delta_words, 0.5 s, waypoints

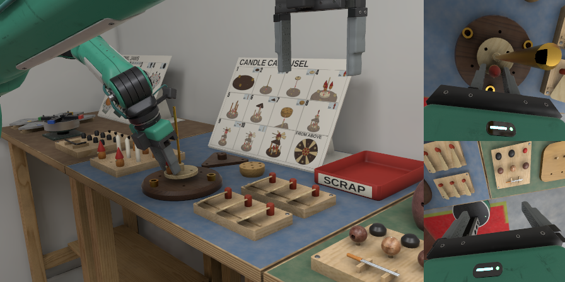R 144 59 638, 0 100 0, 62 0 -78, 110. L -115 304 992, 30 92 23, 63 -1 -78, 34. Base. Camera 362, -1 24 97, 100 6 0

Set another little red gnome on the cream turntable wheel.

R right 0 L left 18 up 49 near 10 tipaway 0 B500500500
